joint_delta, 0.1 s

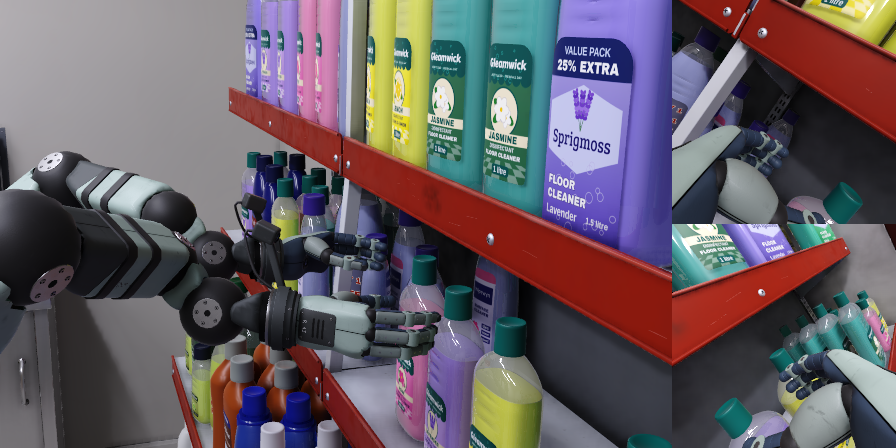R joints 142 10 50 99 77 38 103, 639 -149 217, 96 26 -9, 26 -97 0, 60, tips 13 4 104, 18 78 105, 3 75 105, -10 76 102. L joints 129 23 67 95 45 45 58, 669 52 218, 77 -63 -9, -64 -77 0, 60, tips 13 -4 105, 17 -79 105, 4 -75 105, -10 -77 102. Torso joints 787. Camera 318 -917 513, 29 93 -24, 95 -30 1

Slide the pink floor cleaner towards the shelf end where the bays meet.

R500500500500499500498499t500500500i500498500m500500500r500499500 L496490500486496496496495t500494500i500502501m500502500r500500500
